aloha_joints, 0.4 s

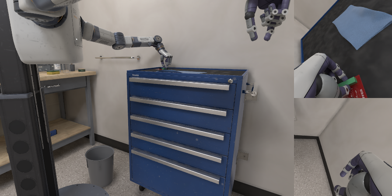R joints 86 54 -68 84 -116 78 -154, 665 -370 1111, 0 -9 -100, 100 -2 0, 11, tips 15 28 125, 15 65 126, 6 44 74, -10 40 66, -22 39 59. L joints 75 49 -59 35 104 -81 -73, 649 494 978, 0 0 -100, -59 80 0, 0, tips 14 -34 124, 17 -55 125, 6 -44 69, -10 -40 61, -21 -40 55. Torso joints 712. Base. Camera 282 -797 1057, 17 96 -23, 99 -17 0
[1.315, 0.862, -1.037, 0.610, 1.814, -1.414, -1.275, 0.00, 0.014, -0.034, 0.124, 0.017, -0.055, 0.125, 0.006, -0.044, 0.069, -0.010, -0.040, 0.061, -0.021, -0.040, 0.055, 1.502, 0.950, -1.183, 1.462, -2.026, 1.360, -2.681, 0.12, 0.015, 0.028, 0.125, 0.015, 0.065, 0.126, 0.006, 0.044, 0.074, -0.010, 0.040, 0.066, -0.022, 0.039, 0.059, 0.712, 0.000, 0.000, 0.000]

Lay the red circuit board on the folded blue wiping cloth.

[1.343, 0.870, -1.036, 0.625, 1.803, -1.438, -1.251, 0.00, 0.018, -0.054, 0.116, 0.020, -0.035, 0.116, 0.006, -0.044, 0.066, -0.010, -0.041, 0.057, -0.021, -0.041, 0.052, 1.502, 0.951, -1.183, 1.463, -2.025, 1.359, -2.681, 0.12, 0.015, 0.027, 0.124, 0.014, 0.065, 0.125, 0.006, 0.044, 0.074, -0.010, 0.040, 0.066, -0.022, 0.039, 0.059, 0.712, 0.000, 0.000, 0.000]
